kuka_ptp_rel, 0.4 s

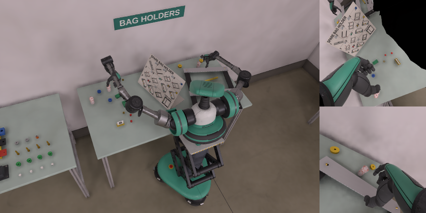R joints 107 62 -99 80 70 -57 41, 653 -410 117, 1 -1 -100, 96 -27 1, 45, tips 14 6 122, 15 89 123, 6 43 74, -10 40 66, -21 39 60. L joints 146 55 -116 50 112 -115 -90, 477 516 356, -4 46 -89, -7 89 46, 44, tips 15 -17 125, 21 -76 125, 4 -76 125, -12 -77 122, -27 -79 109. Torso joints 197. Base. Camera -680 731 1652, 53 -28 -80, -40 -92 6

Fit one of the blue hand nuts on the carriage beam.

R: GRIP(93.8)
R: SET_thumb({thumb_x 2.0, thumb_y -15.9, thumb_z 2.3})
R: SET_index({index_x 7.4, index_y 14.0, index_z 2.0})
R: SET_middle({middle_x 0.2, middle_y 58.5, middle_z 50.6})
